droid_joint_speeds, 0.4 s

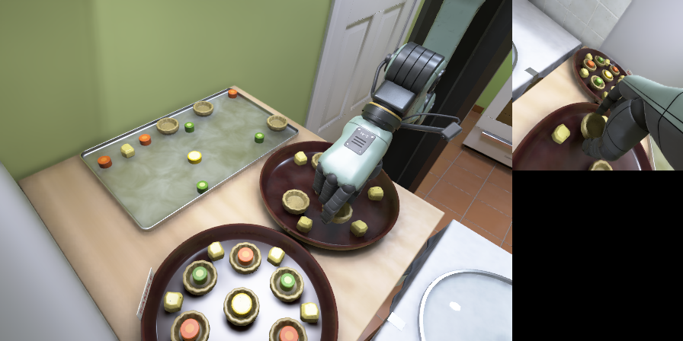R joints -7 9 124 -7 -94 8, 585 60 64, 3 0 -100, 100 -6 3, 31, tips 20 21 149, 20 89 150, 8 53 80, -14 50 72. Torso joints 549. Base. Camera 969 167 511, -54 -44 -71, -68 73 7

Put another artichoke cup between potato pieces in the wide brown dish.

[0.00, -0.09, -0.12, 0.00, 0.21, 0.02, 0.86, 0.000, 0.000, 0.000, 0.000, 0.000, 0.000, 0.000, 0.000, 0.000, 0.000, 0.000, 0.000, 0.000, 0.000, 0.000, 0.000]
